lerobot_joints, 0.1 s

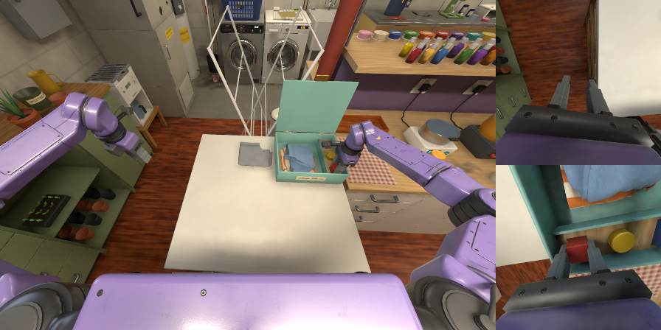R joints 75 62 91 83 57 92 -93, 540 -399 71, 0 0 -100, 100 -5 0, 35. L joints 87 79 99 110 55 108 -22, 479 373 229, 13 -4 -99, -31 -95 -1, 33. Torso joints 842. Base. Head 0 55. Camera 122 0 687, 57 0 -82, 0 -100 0
{"right_j1.pos": 75.4, "right_j2.pos": 62.2, "right_j3.pos": 90.6, "right_j4.pos": 82.8, "right_j5.pos": 57.2, "right_j6.pos": 92.1, "right_j7.pos": -93.4, "right_grip.pos": 37, "left_j1.pos": 87.4, "left_j2.pos": 79.5, "left_j3.pos": 99.0, "left_j4.pos": 110.2, "left_j5.pos": 55.4, "left_j6.pos": 107.7, "left_j7.pos": -21.9, "left_grip.pos": 35, "t1.pos": 842.2, "forward.pos": 0.0, "left.pos": 0.0, "turn_left.pos": 0.0, "pan.pos": -0.1, "tilt.pos": 55.0}

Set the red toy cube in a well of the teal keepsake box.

{"right_j1.pos": 74.8, "right_j2.pos": 61.9, "right_j3.pos": 90.5, "right_j4.pos": 82.4, "right_j5.pos": 57.4, "right_j6.pos": 91.0, "right_j7.pos": -93.1, "right_grip.pos": 1, "left_j1.pos": 87.4, "left_j2.pos": 79.5, "left_j3.pos": 99.0, "left_j4.pos": 110.2, "left_j5.pos": 55.4, "left_j6.pos": 107.7, "left_j7.pos": -21.9, "left_grip.pos": 35, "t1.pos": 842.2, "forward.pos": 0.0, "left.pos": 0.0, "turn_left.pos": 0.0, "pan.pos": 0.1, "tilt.pos": 55.0}
